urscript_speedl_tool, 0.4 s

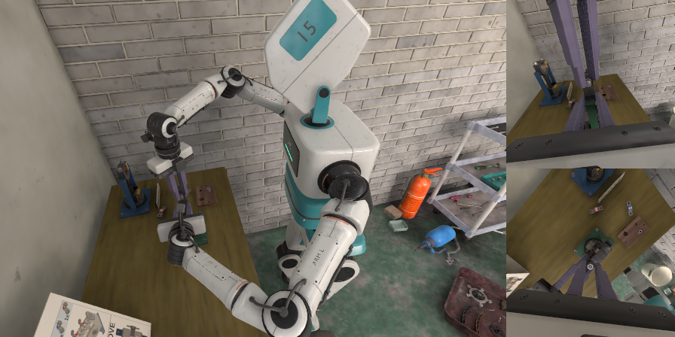R -251 576 624, -1 100 4, 62 -2 78, 22. L -251 634 620, -23 35 91, 97 0 25, 23. Base. Camera 1648, -1 61 80, 100 2 0

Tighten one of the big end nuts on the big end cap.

speedl(in_tool([0.000, 0.001, 0.001, -0.01, 0.00, -2.00]), a=5) # right
rq_move(212) # right
speedl(in_tool([0.000, 0.000, 0.000, 0.00, 0.00, 0.00]), a=5) # left
rq_move(255) # left
set_base([0.000, 0.000, 0.000])
